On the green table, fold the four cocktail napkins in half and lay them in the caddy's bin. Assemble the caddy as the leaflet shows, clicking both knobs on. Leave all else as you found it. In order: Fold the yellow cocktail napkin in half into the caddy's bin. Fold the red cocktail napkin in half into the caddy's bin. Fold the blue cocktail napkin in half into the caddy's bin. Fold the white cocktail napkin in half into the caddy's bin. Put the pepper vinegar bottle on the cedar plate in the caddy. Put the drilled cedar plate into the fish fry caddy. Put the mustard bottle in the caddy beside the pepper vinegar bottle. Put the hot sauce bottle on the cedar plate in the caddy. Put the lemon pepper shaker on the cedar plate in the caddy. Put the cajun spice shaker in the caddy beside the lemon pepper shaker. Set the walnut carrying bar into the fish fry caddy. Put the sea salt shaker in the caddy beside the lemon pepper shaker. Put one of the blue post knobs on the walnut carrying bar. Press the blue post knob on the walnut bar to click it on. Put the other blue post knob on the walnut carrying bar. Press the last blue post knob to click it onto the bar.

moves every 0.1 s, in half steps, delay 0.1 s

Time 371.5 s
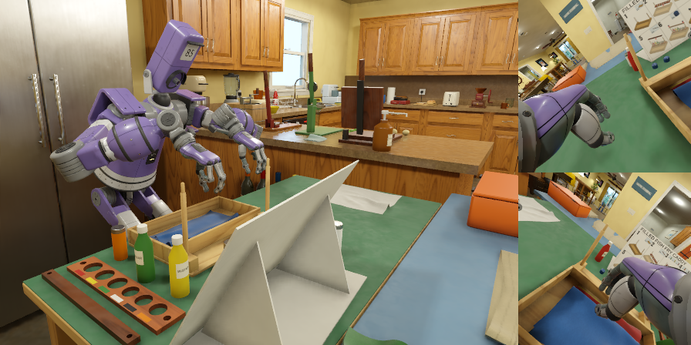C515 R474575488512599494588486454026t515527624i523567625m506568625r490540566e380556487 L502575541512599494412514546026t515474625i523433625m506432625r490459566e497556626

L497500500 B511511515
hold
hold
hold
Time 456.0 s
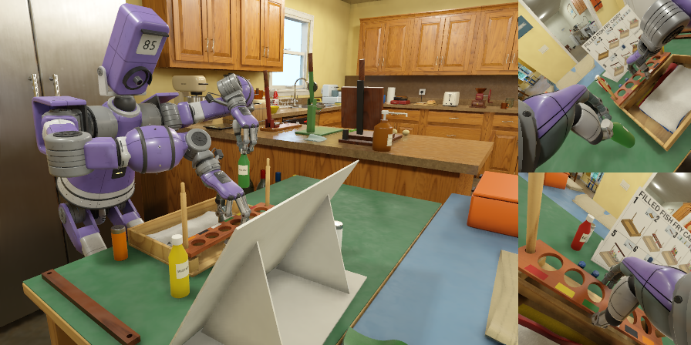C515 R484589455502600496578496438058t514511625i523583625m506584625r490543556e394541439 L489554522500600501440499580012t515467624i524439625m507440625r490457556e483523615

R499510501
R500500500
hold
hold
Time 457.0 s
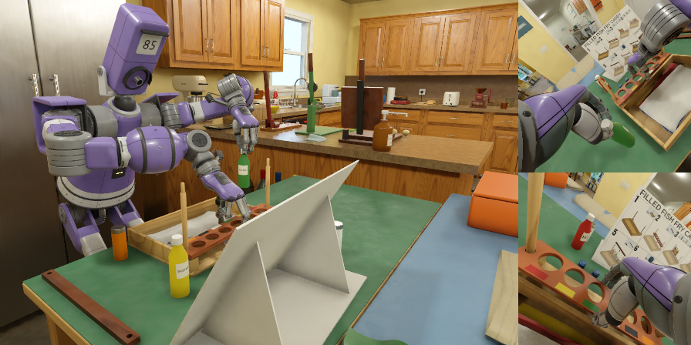C515 R484589455502600496578496438058t514511625i523584625m506584625r490543556e395540439 L489554522500600501440499580012t515467624i524439625m507440625r490457556e483523615

Rt500498500i500501500m500501500
Rt500498500i500502500m500502500
Rt500497500i500502500m500502500
Rt500492500i500505500m500505500r500499503
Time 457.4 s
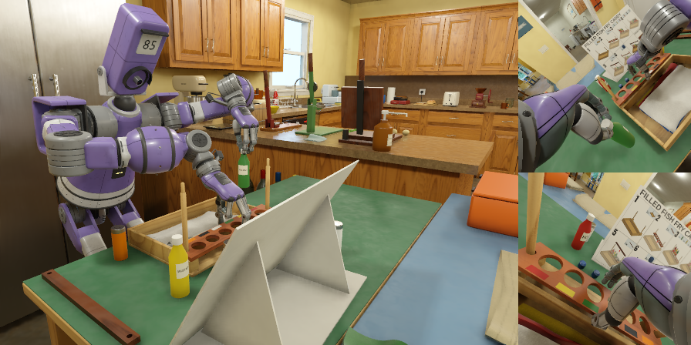C515 R484589455502600496578496438063t514509625i523587625m506587625r490543556e395540439 L489554522500600501440499580012t515467624i524439625m507440625r490457556e483523615

Ri500503500m500503500r500498506
Rm500501500r500497507
Rt501499500r500499506
Rt501501500r500500504
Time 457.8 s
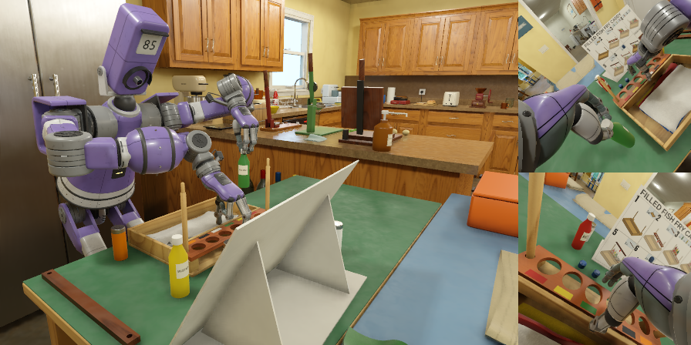C515 R484590455502600496578496438073t514502625i523590625m506590625r490540563e395540439 L489554522500600501440499580012t515467624i524439625m507440625r490457556e483523615

Rt501502500r500500503
Rt500502500
Rt500502500
Rt500502500
hold
Rt500502500
R499496499
R499482499501500501500t500501500
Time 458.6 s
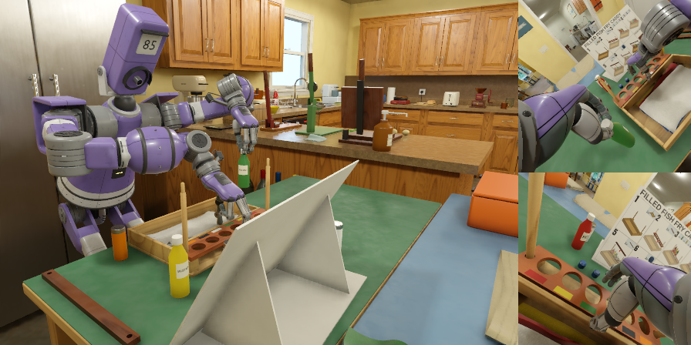C515 R484590455502600496578496438070t515505624i523590625m506589625r490540566e394540439 L489554522500600501440499580012t515467624i524439625m507440625r490457556e483523615

R500468500t500499500
R500458500t500499500
R499456499501500501500t500504500i500496500m500496500
R499454496503498500500t500510500i500490500m500490500
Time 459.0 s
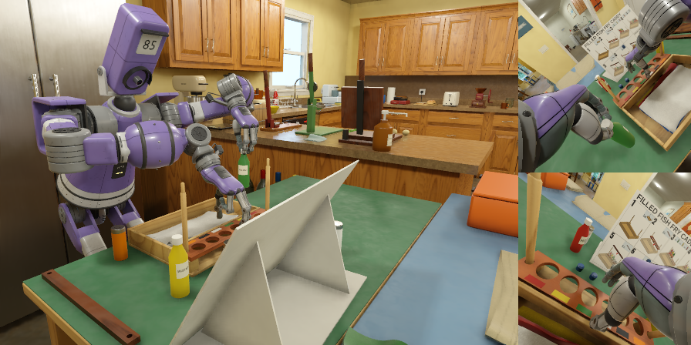C515 R484583455502600497578497438070t515505624i523590625m506589625r490540566e394537438 L489554522500600501440499580012t515467624i524439625m507440625r490457556e483523615

R499446493503498500500t500511500i500488500m500488500
R497442492501496501500t500501500i500499500m500499500
R494432486501494501500t500510499i500496500m500495499r500500499
R490426479501492501500t500502500i500496500m500496500r500500501
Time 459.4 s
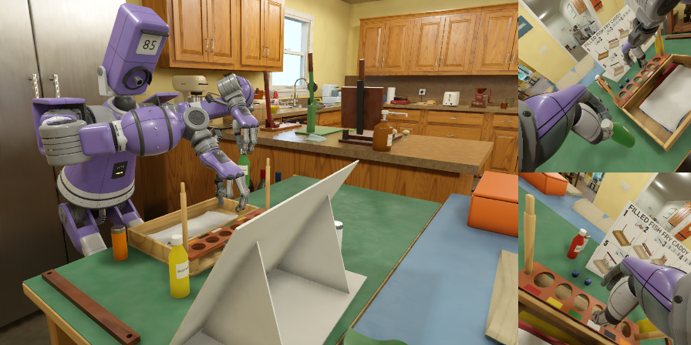C515 R483572454501600499580498440053t515513625i523581626m506581625r490540566e393532438 L489554522500600501440499580012t515467624i524439625m507440625r490457556e483523615

R484416465501492501500t500504500i500495500m500495500r500500501 L499498496
R480416455501490501500t500504500i500497500m500498500r500501500 L491498486
R476424445501490501500t501516497i500493499m500493498r500500497e466464486 L487500476
R471440438501488501500t500501500i500499500m500499500r500500499 L486500469
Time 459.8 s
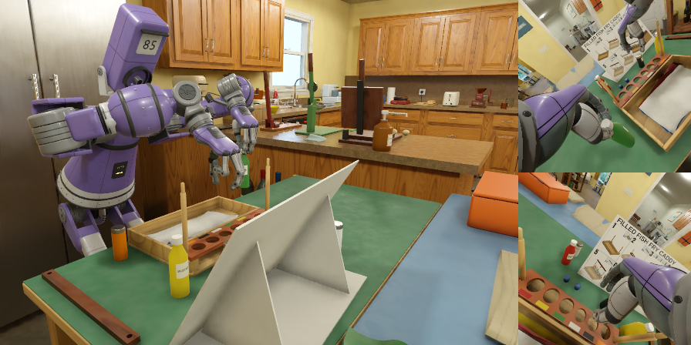C515 R480555446500600500584500445041t515520624i523576625m506576625r490541566e388525436 L488553520500600501440499580012t515467624i524439625m507440625r490457556e484522612

R468458430500486500500t500496500r500500501 L484500465
R463474418500484500500 L483500461
R460484410500482500500m500502500r500500501 L481500456
R458490406500482500500m500501500 L481500448
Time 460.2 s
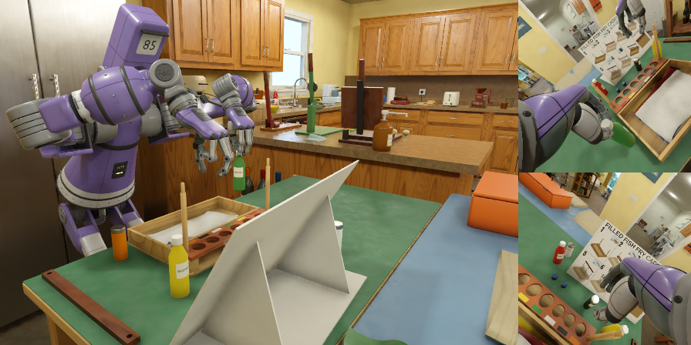C515 R473547431500600500589500454040t515519624i523575625m506575625r490541566e379524432 L485554513500600501441499580012t515467624i524439625m507440625r490457556e487520603

R461496411500482500500 L483500441
R467506420499484501500e470504490 L483500435499500499500e511484432
R471518429499484501500 L484500431e507480431
R474534438500486500500 L485500424
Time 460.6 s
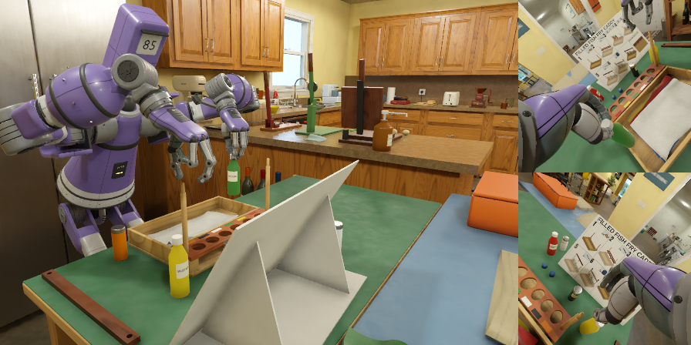C515 R465547413500600500594500466041t515519624i523575625m506575625r490540566e373526430 L481554500500600500440500580012t515467624i524439625m507440625r490457556e489516590

R478548451500488500500 L488502421
R486550466500490500500 L491502415
R493546482500492500500 L495502417
R497542492 L501502422
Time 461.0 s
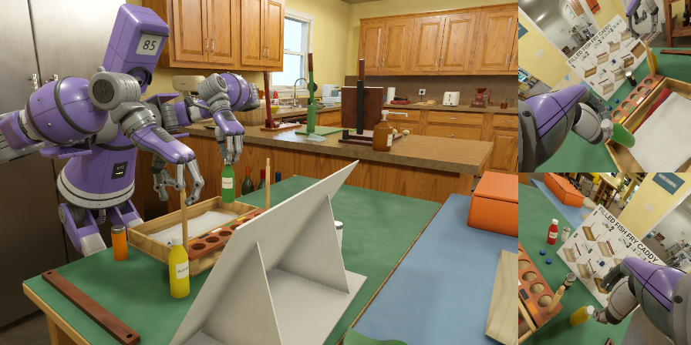C515 R461556404500600500597500474041t515519624i523575625m506575625r490540566e370531429 L479554483500600501440500580012t515467624i524439625m507440625r490457556e489515572

R499540496499498499500 L509502428e490496439
R500540497 L518502436e490498451
R499532499500498500500 L521502448e491502460
L524506456e491504463
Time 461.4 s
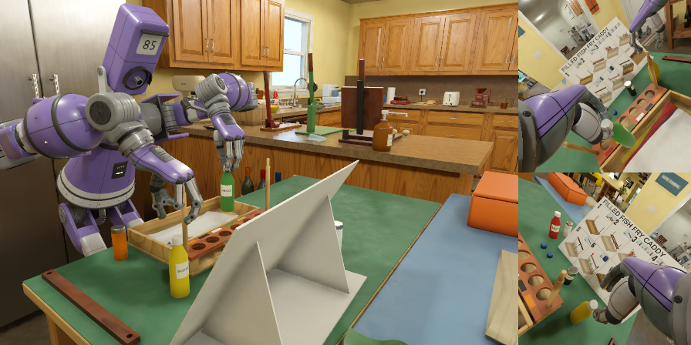C515 R461564403500600500597500476041t515519624i523575625m506575625r490540566e368535428 L481555469500600501440499580012t515467624i524439625m507440625r490457556e487515560

R501504501 L522508460
L521510467
R500500500 L518508470
L517506474
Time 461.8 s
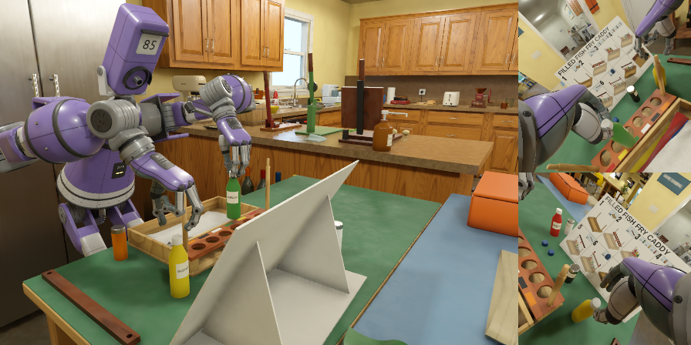C515 R461566403500600500597500476041t515519624i523575625m506575625r490540566e368535428 L485557461500600501440500580012t515467624i524439625m507440625r490457556e485517554

L513506479
hold
L501500496
hold
